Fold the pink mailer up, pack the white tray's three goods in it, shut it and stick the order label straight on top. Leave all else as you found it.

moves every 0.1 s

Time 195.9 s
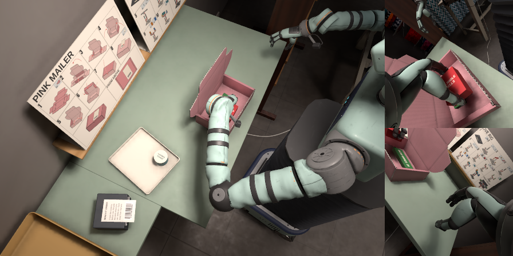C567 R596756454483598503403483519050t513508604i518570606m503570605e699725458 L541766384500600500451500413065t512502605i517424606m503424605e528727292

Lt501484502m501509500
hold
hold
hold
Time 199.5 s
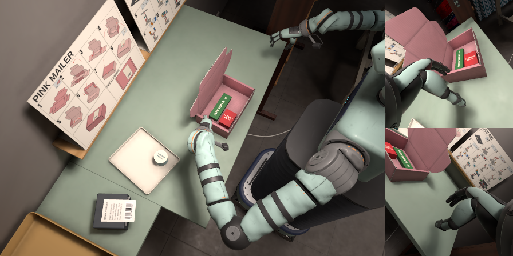C567 R596756454483598503403483519050t513508604i518570606m503570605e699725458 L518766359513599507502507400071t512503605i518420606m504418605e535722266

L467499470500482495500t500496501i500502501m500502501
L467499474501482496500t500502499i500498499m500499500
L467499477501482496500t500499500i500501500m500501500
L467499481500482496500t500494501i500504501m500503500
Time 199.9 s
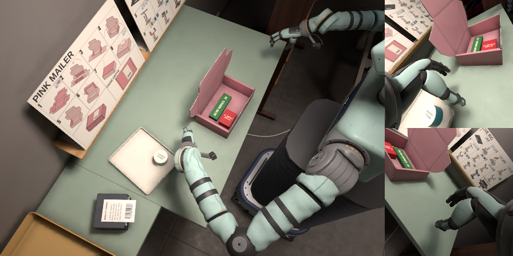C567 R596756454483598503403483519050t513508604i518570606m503570605e699725458 L503766348518598513530507405071t513502605i518419606m504419606e538718259

L467499485500482496500t500502500i500499500m500499500
L466499488501482496500t500497500i500502500m500501499
L463499490501482496500t500504499i500498499m500499500
L463499492501482496500t500502500m500501500
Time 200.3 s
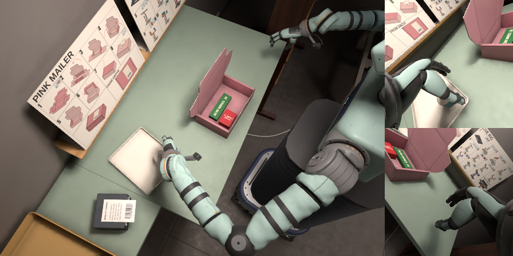C567 R596756454483598503403483519050t513508604i518570606m503570605e699725458 L487766343521596519556504417069t513501605i518420606m504419605e537717260

L464500493501482496500t500495500i500503500m500503500
L470505495500483497500t500501500i500499500m500500499
L479510496500486498500t500495501i500504501m500502500
L489516498501488498500t500504499i500498500m500498500
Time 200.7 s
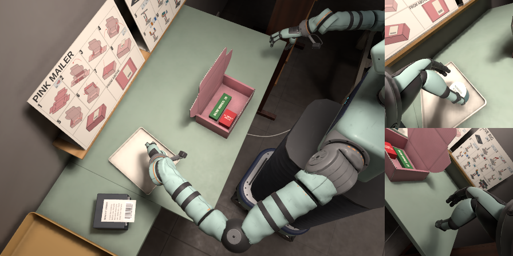C567 R596756454483598503403483519050t513508604i518570606m503570605e699725458 L475770341521594525574501432066t513500606i518422606m504421605e534718264

L497520499501489498500i500500499m500499500
L501516500500492499500t500496500i500503500m500502500
L502507500t500486501i500510501m500505500
Lt501484501i500510501m500506500
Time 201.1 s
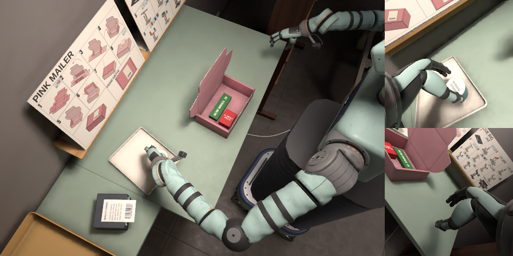C567 R596756454483598503403483519050t513508604i518570606m503570605e699725458 L474776341520594527580500439056t513493606i518427606m504424605e535721265

L501499500500500500500t500506498i500495499m500497500
hold
hold
Lt500505499
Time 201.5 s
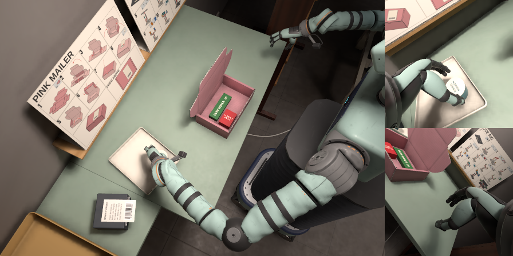C567 R596756454483598503403483519050t513508604i518570606m503570605e699725458 L474776342520594527580500439069t513501604i518420605m504420605e535721265

hold
L501497500
hold
hold
hold
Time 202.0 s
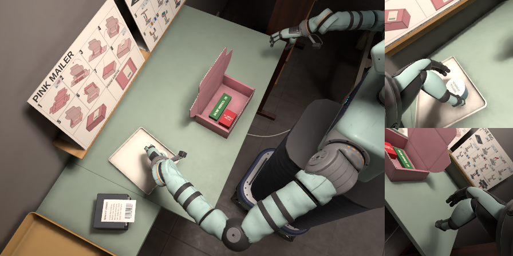C567 R596756454483598503403483519050t513508604i518570606m503570605e699725458 L474776342520594527580500439070t513502604i518420605m504420605e535721265

L501511500t500494500i500506500m500505500
L501523499
L501520500t500494500i500505500m500505500
L501512500t500494500i500505500m500505500
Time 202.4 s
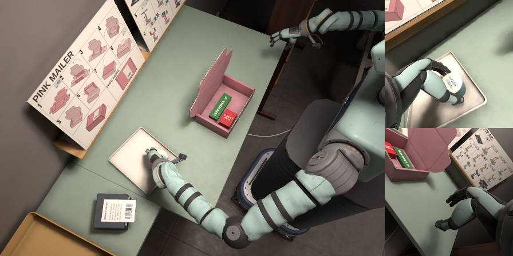C567 R596756454483598503403483519050t513508604i518570606m503570605e699725458 L474783342521594527580500439059t513497604i518425605m504424605e536725267

L501505499t500494500i500506500m500505500
Lt500494500m500505500
Lt500495500i500505500m500505500
Lt500500501i500500501m500505500
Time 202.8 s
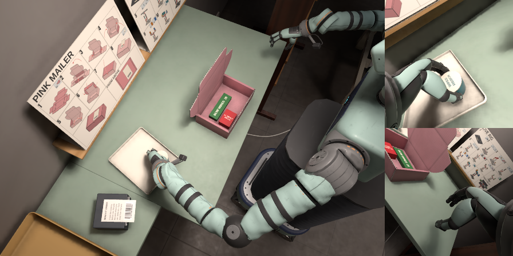C567 R596756454483598503403483519050t513508604i518570606m503570605e699725458 L474785342521594527580500439050t513493604i518430605m504430605e536726267

Lt500492500i500505500m500502500
Lt501483498i500509499m500503499
L501499500t501476496i499514498m500505499
hold
L501497500i499515498m500508499
L501491500
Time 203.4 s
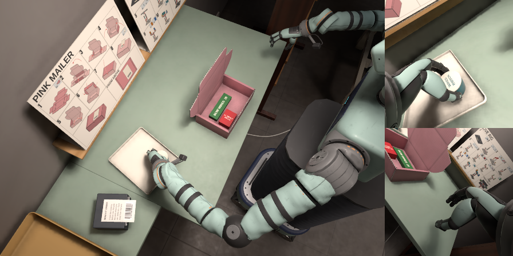C567 R596756454483598503403483519050t513508604i518570606m503570605e699725458 L474785342520594527580500439048t512490604i518430605m503430605e536726267

L500482500
L500467499500501500500
L502456499500503500500
L509458501500507500500
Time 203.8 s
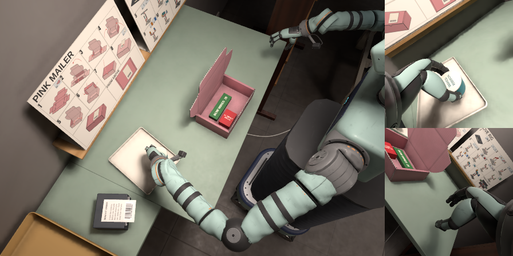C567 R596756454483598503403483519050t513508604i518570606m503570605e699725458 L474772342521594527578500438048t512490604i518431605m503430605e535719264

L519466504500510499500
L533479506500512499500
L545491508500513500500
L547497510500513500500
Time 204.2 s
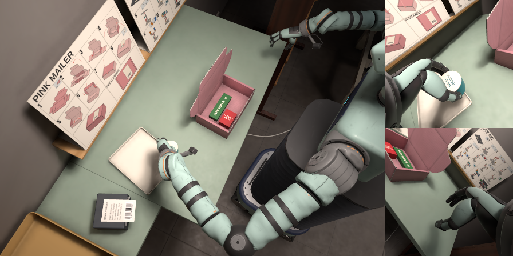C567 R596756454483598503403483519050t513508604i518570606m503570605e699725458 L488763344524594522567500426048t512490604i518431605m503430605e536713258

L544499511501512499500
L541499516501512499500
L539499521500513499500
L539499527500513499500e496513512
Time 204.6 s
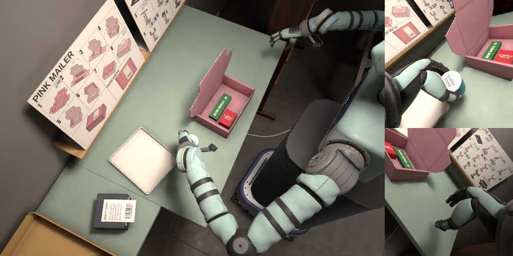C567 R596755454483598503403483519050t513508604i518570606m503570605e699725458 L506763351528594518552500415048t512490604i518431605m503430605e537714258

L539500530500512499500
L532499528500509499500
L524498524500507500500
L521498521501507500500
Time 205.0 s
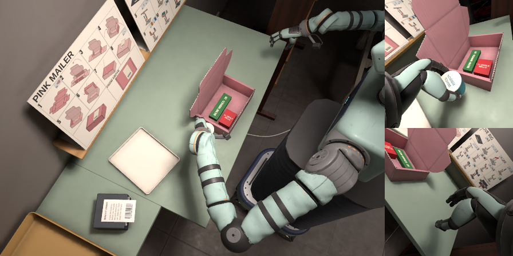C567 R596756454483598503403483519050t513508604i518570606m503570605e699725458 L520763363531594513539500408048t512490604i518431605m503430605e534719265

L521499522501507500500
L526499530500508500500
L532499539500510500500
L533499542500512500500
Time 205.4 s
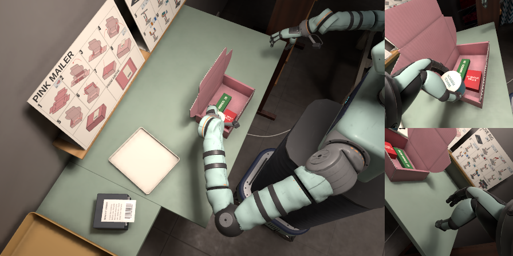C567 R596755454483598503403483519050t513508604i518570606m503570605e699725458 L531763376533594509527500404048t512490604i518431605m503430605e531725277

L533499541500512500500
L533499540501512500500
L532498540501512500500e500513547
L532498540501512500500
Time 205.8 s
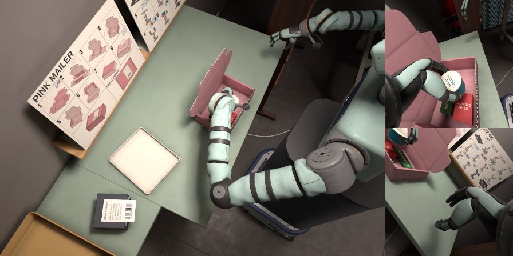C567 R596756454483598503403483519050t513508604i518570606m503570605e699725458 L545764395534594502508500400048t512490604i518431605m503430605e529730297

L530499537500511500500
L518498522500506500500
L506498506501502500500
hold
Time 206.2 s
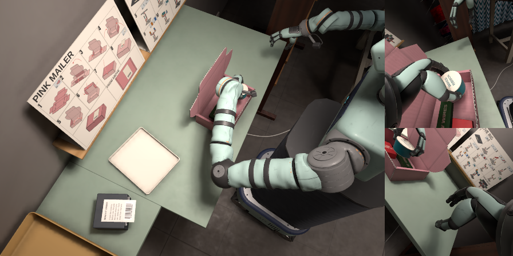C567 R596756455483598503403483519050t513508604i518570606m503570605e699725458 L554764405534594498497499400048t512490604i518431605m503430605e530731310

hold
hold
hold
hold
